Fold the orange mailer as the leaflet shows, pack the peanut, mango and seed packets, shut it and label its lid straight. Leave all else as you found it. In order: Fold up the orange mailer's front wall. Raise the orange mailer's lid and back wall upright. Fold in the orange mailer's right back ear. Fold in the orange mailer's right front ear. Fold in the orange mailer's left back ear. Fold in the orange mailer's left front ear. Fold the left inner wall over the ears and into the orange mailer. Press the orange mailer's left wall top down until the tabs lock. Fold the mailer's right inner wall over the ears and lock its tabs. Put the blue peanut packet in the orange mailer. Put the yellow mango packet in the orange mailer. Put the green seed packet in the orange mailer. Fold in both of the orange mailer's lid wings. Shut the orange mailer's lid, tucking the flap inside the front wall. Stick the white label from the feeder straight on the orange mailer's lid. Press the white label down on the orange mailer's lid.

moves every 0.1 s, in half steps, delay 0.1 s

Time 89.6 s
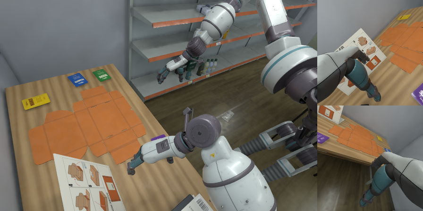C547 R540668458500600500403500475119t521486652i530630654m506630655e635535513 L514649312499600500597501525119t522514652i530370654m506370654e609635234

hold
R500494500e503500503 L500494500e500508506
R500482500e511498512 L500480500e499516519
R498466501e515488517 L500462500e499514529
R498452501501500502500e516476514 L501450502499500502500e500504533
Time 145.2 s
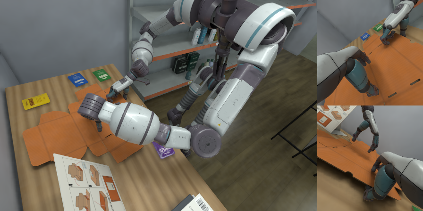C547 R459696425474594478426466441029t525524633i525592635m508554593e499645568 L445682378501600498560498420095t521500653i530384655m506384654e566644335

L540532521501496498500
L519552510
L505560505
L500556500
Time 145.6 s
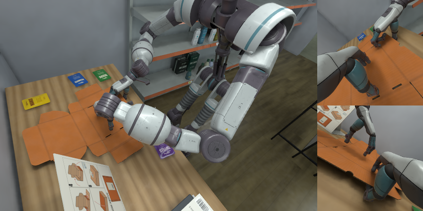C547 R459696425474594478426466441029t524524633i525592635m508554593e499645568 L454687382501600498562498422095t521500653i530384655m506384654e575649335

R499498498 L500542500
R492478494 L502530499
R482458486t501501499 L502526499
R469450477
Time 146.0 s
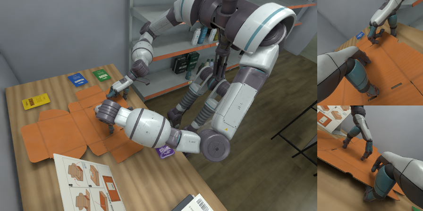C547 R459695425473594478427466441030t523523634i525592635m508554593e498645568 L454693382500600501562501422095t521500653i530385655m505385654e577651337

R463456470t501502498 Li499499500m501499501
R456468466502502499500e466500463
R453478463t500503497 Li499498500
R450492459 Lm501498501
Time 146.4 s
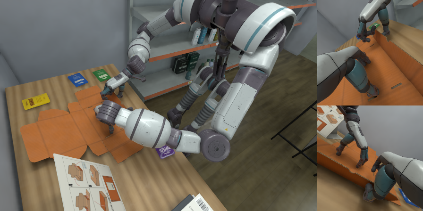C547 R452687420473594478426465442030t525523634i525592635m508554593e493644563 L454693382499600501562501422095t521500653i530385655m505385654e577651337

R449506462t500503498
R454516464 Li500501500m502498502
R462522473t500502499
R477518483
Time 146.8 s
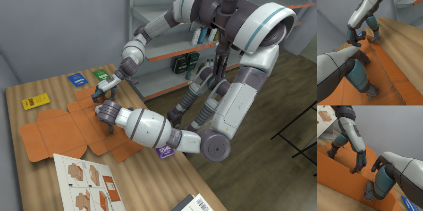C547 R443687412473594479426466442028t525525632i525592635m508554593e489647554 L454694382499600500563501422096t521500653i529383655m505384654e577651337

R493506496t499501500 Li501500500
R511492512e498490517
R529480525t499501501 L504512499m502499502e492492494
R543476538t499500501 L508484498
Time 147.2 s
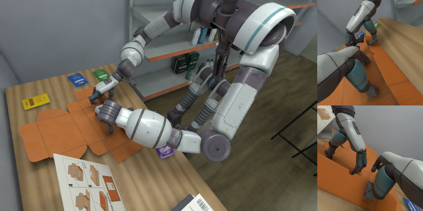C547 R441687411473594479426466442027t524526632i525592635m508554593e488647553 L454694382499600500563501422095t521500653i530384655m505384654e577651337

R550472541501500498500 L515452496497498495500
R550460543508500490500t500499501 L521444486497484497500m500501500
R544448536514498484500t500499501 L528460474499470498500m499501499
R509444504518498481500 L531488467499464498500
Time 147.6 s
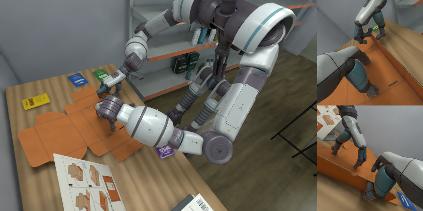C547 R451681419476595480425469441027t524526633i525592635m508554593e489642561 L457686381500600499566499425096t521500653i530384655m507383656e579649333

R469446467517500479500e435484432 L530498465499462498500
R438460437514500484500e434498405 L528502466499460498500
R428478422510500489500e448508396 L528504466500460500500
R428492413506500492500e460514395 L529500468500462500500
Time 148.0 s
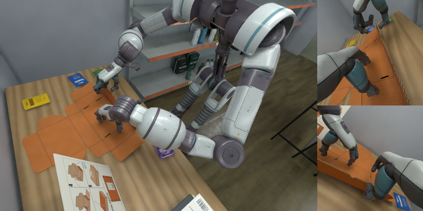C547 R445670412489599491422486438028t524525634i525592635m508554593e475640545 L464684373502600499587498450096t521500653i530384655m506384655e593651330

R428496413505500495500e465510396 L531496469500462500500
R428500413503500497500e470508398 L532500471500462500500
R426500412503500497500e472502400 L531502467498462501500
R425500410501500498500e474496399 L529500468498460501500
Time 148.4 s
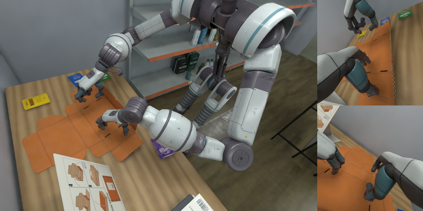C547 R430669394494600495422492438028t524525634i525592635m508554593e468641523 L470684366502600500597498477096t521500653i530384655m506384655e603654330

R426500412501500498500e478490400 L529500468498460501500
R426502414501500498500e480488400 L531500469499462498500
R426500412502502499500e482482397 L531498469499462498500
R427504411502502499500e483476395 L531502469498462499500
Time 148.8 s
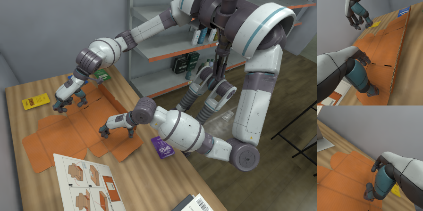C547 R414668376498600497422496438028t524525634i525592635m508554593e463638500 L477683359502600501600498506096t521500653i530384655m506384655e611657332

R426500412502500499500 L529500468498462501500
R424502412501500498500 L529500468498462501500
R425510416 L529504470498460499500
R424526423 L525510477499460498500
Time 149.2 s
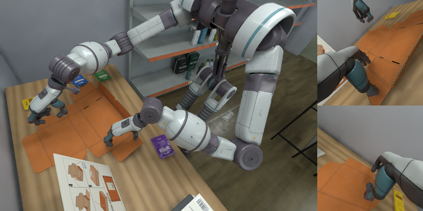C547 R400669359500600500422500438028t524525634i525592635m508554593e460632483 L482683353501600501595498530096t521500653i530384655m506384655e615659335

R427538434499500502500 L521522484499462498500
R453530463 L513540495498466499500
R480512489499502504500 L506550500498472499500
L503548505498482501500
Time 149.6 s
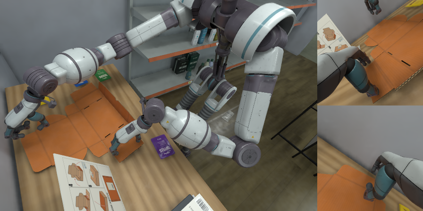C547 R386674346501600500422501437028t524525634i525592635m508554593e461625463 L487689348501600502581498558096t521500653i530384655m506384655e618665343

L501536504
L501522502
R500506500500500500500
R499506498
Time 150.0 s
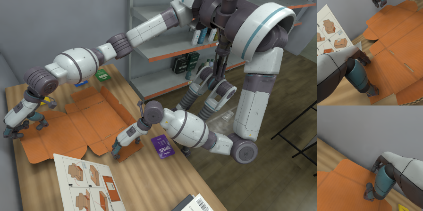C547 R387674346500600500422500438028t524525634i525592635m508554593e462625464 L487694349499600500578501563096t521500653i530384655m506384654e619667345

R498502499 Lm499500501
hold
hold
hold
R497500497
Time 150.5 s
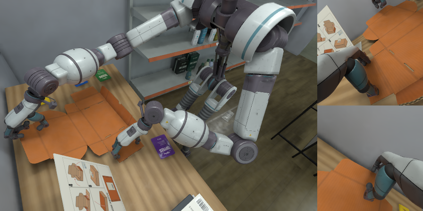C547 R387675346500600500422500438028t524525634i525592635m508554593e462625464 L487694349499600499578501562096t521500653i530384655m506384654e619667345

Lm499499502
R499500498
hold
hold
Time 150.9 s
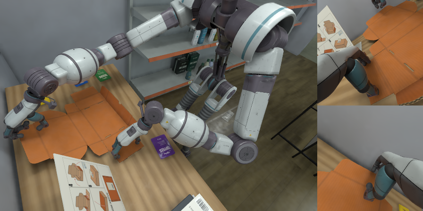C547 R387674346500600500422500438028t524525634i525592635m508554593e462625463 L487694349499600499578501562096t521500653i530384655m506384654e619667345

Rt505502501i500504502m500500501
Rt532518504i500525507m499500518
Rt555543495i502550506m497536555
Rt556565477i508568488m497601552
Rt527575460i510556478m499623513
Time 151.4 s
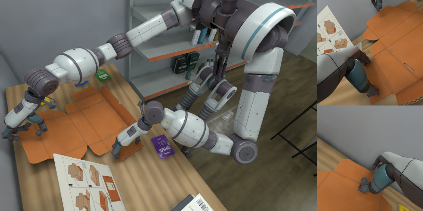C547 R387674346500600500422500438026t557542638i524619644m507558620e462625463 L487694349499600499578501562096t521500653i530384655m506384654e620667345

Rt496562461i510527484m501589480 Lm499498502
Rt481538475i505510492m501536479 Lt501499501
Rt491515488i503503496m500516489
Rt495503500i500483508m500503496 Lt501500500
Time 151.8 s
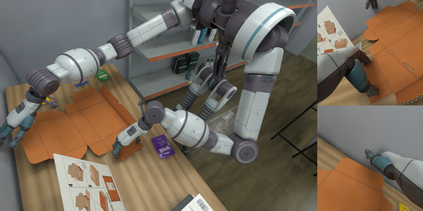C547 R388675347500600500421500438025t581623593i534668629m507668644e462626464 L487694349499600499578502562096t521500653i530384655m506383655e620667345

Rt503496504i499456510m500476504 Lt500500499
Rt504493506i499443502m501451499 Lm500499501
R497502497t503495504i499455493m500446493 Lm500498500
Rt505495503m500468491
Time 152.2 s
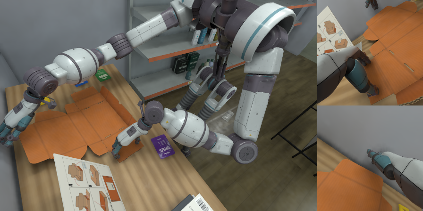C547 R386674346500600500421500438000t579623595i533623638m507640648e462625463 L487694349499600499578502562095t522500653i530384655m506385655e620667345

Rt503497502i500492496m500489495
Rm500496497 Lm499498501
Rt501499501m500497498 Lt499501501
R508506492495498505500 Lt499503501i500498500m499496501
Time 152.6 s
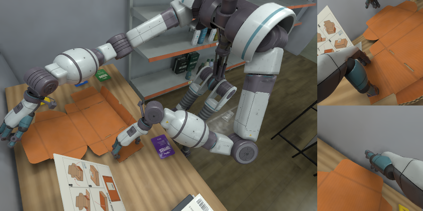C547 R386674346500600500422500438000t583618598i533601630m507607639e462625463 L487694349499600499578501562095t522499653i530384655m506384654e620667345

R525514477486496516500e510534530 Lm499495501
R537520468478494526500e519552541 Lt500503500
R542522464475494529500e527558539
R538520463476494527500 Lt500502500m499497501
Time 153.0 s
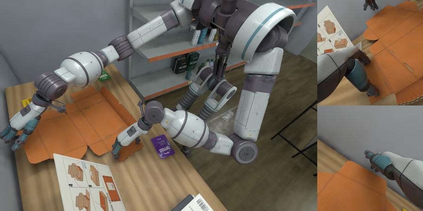C547 R391676341487598489425482437000t584618598i533601629m507605638e465634470 L487694349499600499578501562099t521502654i530382655m506384654e620667345

R530524465479494524500 Lt500498500i500502500m500500501
R512528466484496517500 Lt500494501i499504501m500501501
R489536466492498508500 Lt500492501i499505501m500502501
R478546471497500503500 Lt500494501m500501501
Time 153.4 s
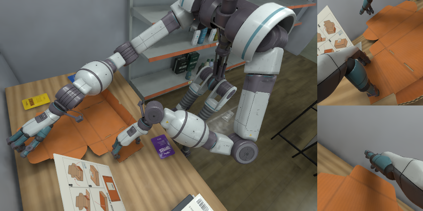C547 R396680334474594476430465438000t584618598i533601629m507605638e470641471 L487694349499600499578501562098t521502654i530384655m506384654e620667345

R483558484 Li500502500
R495558495
R501540502 Lt500498500
R510520508 Li500501500
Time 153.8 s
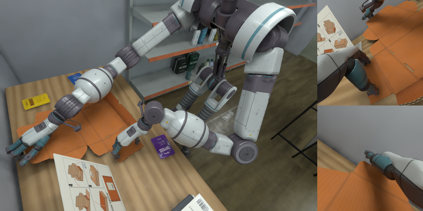C547 R393692331473593475431463438000t584618598i533601629m507605638e474643465 L487694349499600500578501562094t521499654i530386655m506384654e619667345

R520510520 Lt500499500
R525492526e496516542
R525468525e489508544 Lt501500500i500499500m500499501
R525442526e485500547 Lt501501500
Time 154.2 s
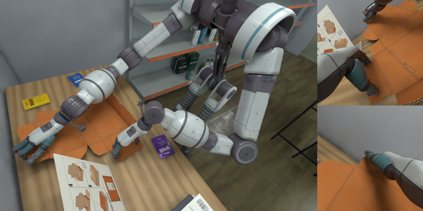C547 R397691335472593475431462438000t584618598i533603630m507605638e473645472 L487694349499600500578501562094t520499654i530386655m506385654e619667345

R529422532499498502500i500497500e482496552 Lt501502500i500498500
R527406541i500496500 L500516500i500497499m500498500
R529408548i500496500
R532412554 Lt501500500i500499500
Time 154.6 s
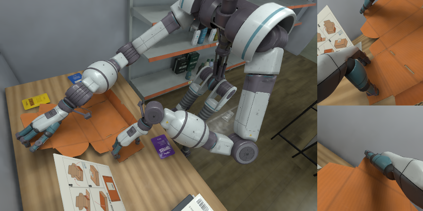C547 R402673342471592474432461439000t584618598i533601630m507605638e470645484 L487694349499600500578501562095t520501654i530385655m506385654e619667345

R537418556500500500500i500498500
R541422564e482490567
R547430568500500500500e485488570
R552438571500498500500e489490571
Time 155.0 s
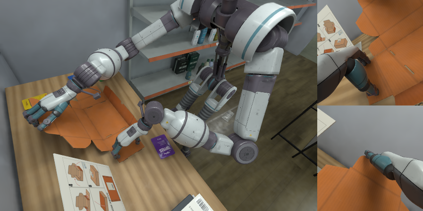C547 R411656355470591473432460439000t584618598i533599630m507605638e467643498 L487694349499600500578501562096t521501654i530385655m506385654e620667345

R554444575500496500500i500501500e494492574
R556454581500490500500e493486586
R556462587502480499500e492474605
R554472589502470499500e492460622
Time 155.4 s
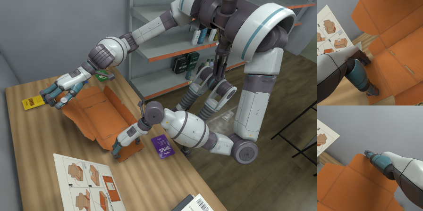C547 R422645369470591471435458437000t584618598i533600630m507605638e467642511 L487694349499600500578501562096t521501654i530385655m506385654e620667345

R556480587499464498500e496448629
R556488582501462496500e498438627
R558496580503462495500e498428620
R557502576505460495500
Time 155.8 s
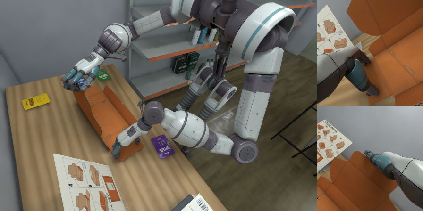C547 R434640387476591465452458423000t584618598i533600630m507605638e466632537 L487694349499600500578501562096t521501654i530385655m506385654e620667345

R554508575507460494500
R552512573507462494500
R550522572509462494500
R549528568509462494500
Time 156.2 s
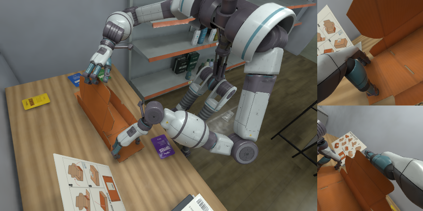C547 R449641405489593464477462410000t584618598i533600630m507605638e468612563 L487694349499600500578501562096t521501654i530385655m506385654e620667345

R546532565509462496500
R543540563509462496500
R540546558507462496500
R534548551507464496500
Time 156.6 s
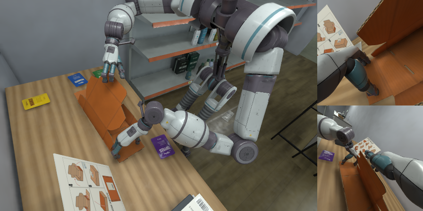C547 R460648419499595468502468405000t584618598i533600630m507605638e471601574 L487694349499600500578501562096t521501654i530385655m506385654e620667345

R529548542508470498500
R524548537508474498500
R523548533506476498500
R517538525504482499500
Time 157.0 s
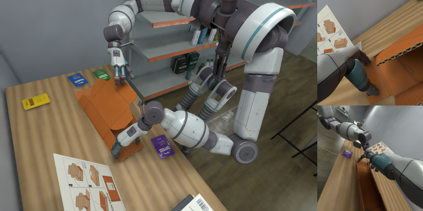C547 R466657427505596473521472406000t584618598i533600630m507605638e473600576 L487694349499600500578501562096t521501654i530385655m506385654e620667345

R507518511504490499500
hold
R498502499
hold
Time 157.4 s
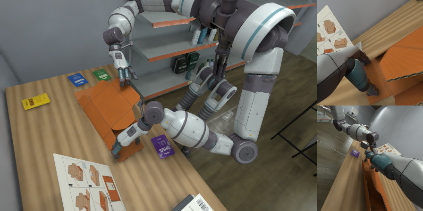C547 R469662431507597475529474408000t584618598i533600630m507605638e474601577 L487694349499600500578501562096t521501654i530385655m506385654e620667345

hold
hold
Ri500501500
R499504498
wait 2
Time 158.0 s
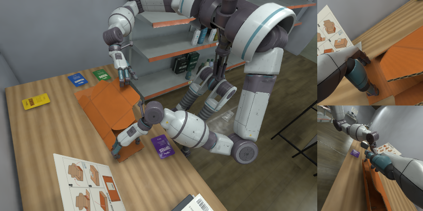C547 R469662431508597475529474408000t584618598i533601630m507605638e474601577 L487694349499600500578501562096t521501654i530385655m506385654e620667345

R498502499
Ri500499500
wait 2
R497498495500502500500
R484476477498514499500
R469452459494528500500
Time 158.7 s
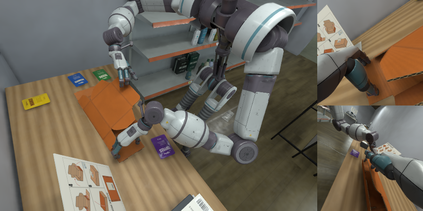C547 R469661430508597475527474407000t584618598i533600629m507605638e474601577 L487694349499600500578501562096t521501654i530385655m506385654e620667345

R460440448494534500500
R459438445492536500500
R458438443492538500500
R460434442490538501500
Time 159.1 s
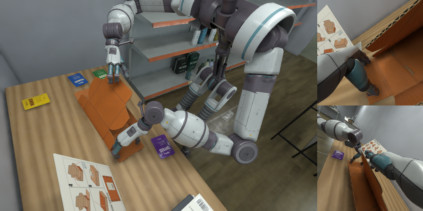C547 R460649419502595469503469405000t584618598i533600630m507605638e471601573 L487694349499600500578501562096t521501654i530385655m506385654e619667345

R467420451490534503500
R473410468495526503500e481498476
R453434502502508499500
R426468534507490496500 L501510502
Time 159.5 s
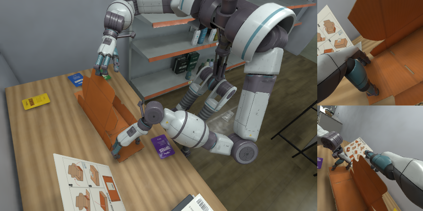C547 R453631411494594466483465408000t584618598i533600630m507605638e467604567 L487694349499600500578501562096t521501654i530385655m506385654e619667345

R410488550511482493500 L497482511503494495500
R408494553510480491500 L490452523503490495500t500499500e457502503
R414506549510482491500 L469448541501492498500t500497500i500502500m500501501e435504511
R417526546511488493500 L453470558501496498500t500496500i500503500e422510526
